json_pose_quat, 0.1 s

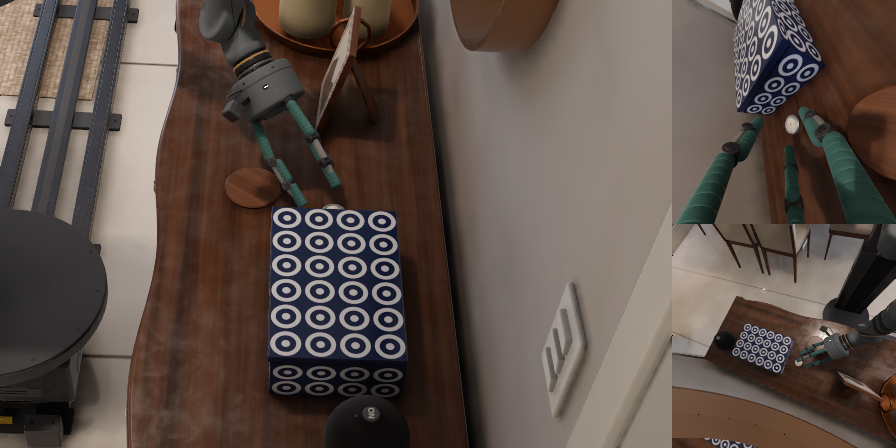R 617 -240 824, 53 -66 -54, -85 -34 -41, 64. Camera 522 -1448 2050, 7 68 -73, 100 -2 8
{"arm": {"position": [0.617, -0.240, 0.824], "rotation": [0.092, 0.669, -0.568, 0.470], "gripper": 0.064}}

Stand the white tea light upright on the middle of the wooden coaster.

{"arm": {"position": [0.617, -0.240, 0.823], "rotation": [0.091, 0.669, -0.568, 0.471]}}
